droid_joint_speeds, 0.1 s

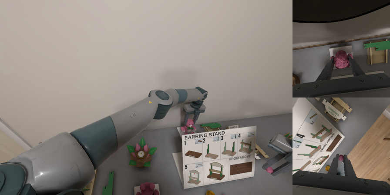R joints 96 63 -106 113 -92 79 -100, 533 -378 212, 0 0 -100, -50 -87 0, 19. L joints 81 -10 -107 27 -80 75 -112, 765 -40 109, 0 0 -100, 52 -86 0, 56. Torso joints 830. Base. Camera 136 31 750, 74 32 -60, 39 -92 0

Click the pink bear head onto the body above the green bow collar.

[0.00, 0.00, 0.00, 0.00, 0.00, 0.00, 0.00, 1.00, 0.00, 0.00, 0.00, 0.00, 0.00, 0.00, 0.00, 0.64, 0.000, 0.000, 0.000, 0.00]
